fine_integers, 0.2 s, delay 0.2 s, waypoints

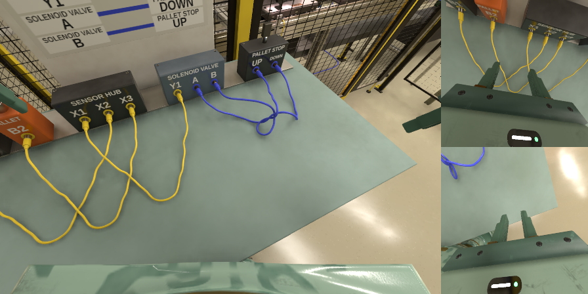R 385 -384 184, 26 8 -96, 26 -97 -1, 28. L 376 381 229, 22 12 -97, 43 -91 -1, 60. Base. Head 0 57. Camera 159 0 453, 54 0 -84, 0 -100 0
38537,-38430,18387,-30449,-3948,-4127,2774,37626,38109,22870,-29796,-6625,-3768,6041,0,0,0,-14,9962

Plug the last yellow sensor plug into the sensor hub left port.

done
